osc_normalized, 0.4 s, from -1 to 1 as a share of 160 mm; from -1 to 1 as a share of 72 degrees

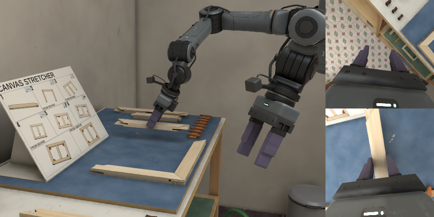R 548 -414 80, 36 -30 -88, -63 -77 0, 38. L 579 210 179, 42 -4 -91, -10 -100 0, 60. Base. Camera 1053 799 460, -40 -89 -24, -91 41 1

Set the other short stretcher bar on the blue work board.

[-0.055, 0.080, -0.010, -0.001, -0.002, -0.007, 1.00, 0.000, 0.000, 0.000, 0.000, 0.000, 0.000, -0.27, 0.000, 0.000, 0.000]
